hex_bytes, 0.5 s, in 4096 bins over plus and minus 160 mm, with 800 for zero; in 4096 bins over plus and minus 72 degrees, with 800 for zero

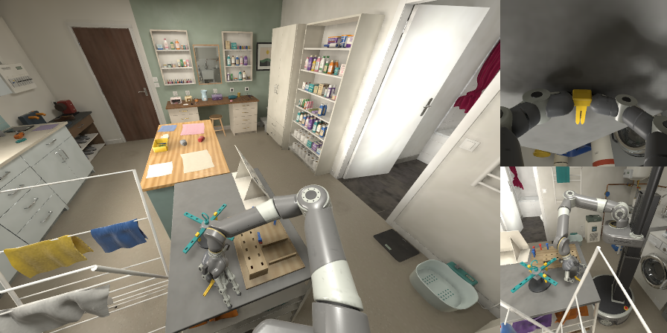R -169 872 305, -13 94 -32, 85 -6 -52, 15, tips 0 -22 157, 30 120 161, 0 17 160, -30 117 164. Base. Camera 1738, 0 58 81, 100 0 0

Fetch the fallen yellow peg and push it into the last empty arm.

7D4806789800800800FFE8007EF80380078284880081780580078D84F800800800
